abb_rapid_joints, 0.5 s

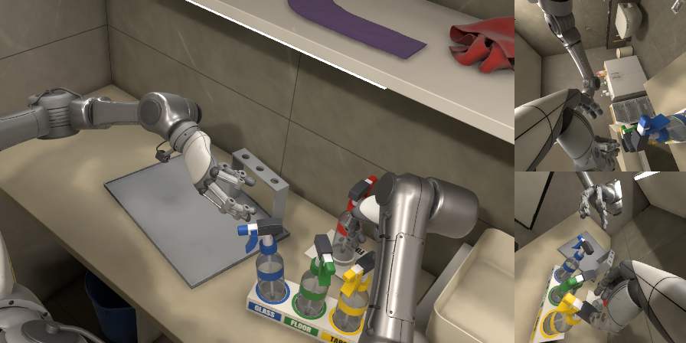R joints 56 55 -21 94 97 -89 -46, 681 -272 267, 19 1 -98, 5 100 2, 31, tips 15 27 134, 25 74 135, 7 74 135, -11 44 71. L joints 56 43 -43 107 -77 39 83, 556 -67 305, 63 -64 -43, 67 74 -12, 80, tips 11 -5 134, 26 -100 136, 7 -101 135, -10 -43 71. Torso joints 714. Base. Camera 29 -606 976, 55 55 -63, 76 -65 10
T_ROB_R: MoveAbsJ [56.0,54.6,-21.1,94.5,97.0,-89.5,-45.7], vmax, fine, tool0;
T_ROB_R: g_MoveTo 30.5;
T_ROB_R: Set_thumb [14.7,27.2,133.8];
T_ROB_R: Set_index [25.5,73.7,135.3];
T_ROB_R: Set_middle [7.0,74.1,134.7];
T_ROB_R: Set_ring [-11.0,43.7,70.7];
T_ROB_L: MoveAbsJ [56.3,42.8,-43.2,107.3,-77.4,39.5,83.1], vmax, fine, tool0;
T_ROB_L: g_MoveTo 79.5;
T_ROB_L: Set_thumb [11.1,-4.7,133.9];
T_ROB_L: Set_index [25.5,-99.9,135.8];
T_ROB_L: Set_middle [6.7,-101.0,135.4];
T_ROB_L: Set_ring [-10.5,-43.1,71.0];
Set_torso [714.0];
Set_base [0.0,0.0,0.0];

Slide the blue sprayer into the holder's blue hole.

T_ROB_R: MoveAbsJ [56.4,54.8,-20.9,94.4,97.4,-89.9,-45.5], vmax, fine, tool0;
T_ROB_R: g_MoveTo 29.9;
T_ROB_R: Set_thumb [14.4,27.2,133.8];
T_ROB_R: Set_index [26.0,73.4,134.9];
T_ROB_R: Set_middle [7.0,74.2,134.7];
T_ROB_R: Set_ring [-11.0,43.6,71.1];
T_ROB_L: MoveAbsJ [71.0,39.8,-52.0,93.5,-72.1,54.3,99.2], vmax, fine, tool0;
T_ROB_L: g_MoveTo 43.4;
T_ROB_L: Set_thumb [14.0,-21.6,133.9];
T_ROB_L: Set_index [25.5,-79.4,135.5];
T_ROB_L: Set_middle [6.7,-79.5,135.4];
T_ROB_L: Set_ring [-10.5,-43.1,70.9];
Set_base [-0.1,0.0,0.0];
